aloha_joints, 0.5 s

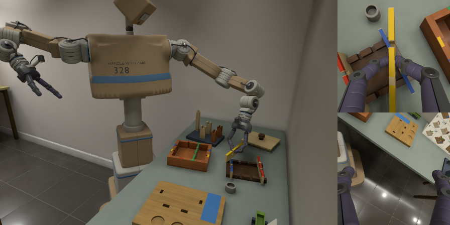R joints 67 131 -66 140 -35 37 137, 228 -368 382, 46 58 -67, 89 -33 32, 126, tips 0 -74 146, 0 74 147. L joints 36 50 -28 66 -74 -5 111, 435 384 107, 27 -45 -85, -87 -49 -2, 2, tips 0 7 145, 0 -11 146. Torso joints 617. Base. Camera 1152 -219 596, -88 34 -33, 35 94 1
[0.620, 0.881, -0.496, 1.149, -1.297, -0.091, 1.935, 0.01, 0.000, 0.007, 0.145, 0.000, -0.011, 0.146, 1.164, 2.291, -1.160, 2.450, -0.604, 0.650, 2.395, 1.00, 0.000, -0.074, 0.146, 0.000, 0.074, 0.147, 0.617, 0.000, 0.000, 0.000]

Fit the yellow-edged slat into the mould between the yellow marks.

[0.768, 0.935, -0.867, 1.302, -1.267, 0.100, 1.844, 0.00, 0.000, -0.018, 0.128, 0.000, 0.028, 0.119, 1.165, 2.292, -1.159, 2.450, -0.605, 0.651, 2.396, 1.00, 0.000, -0.074, 0.146, 0.000, 0.074, 0.147, 0.617, 0.000, 0.000, 0.000]
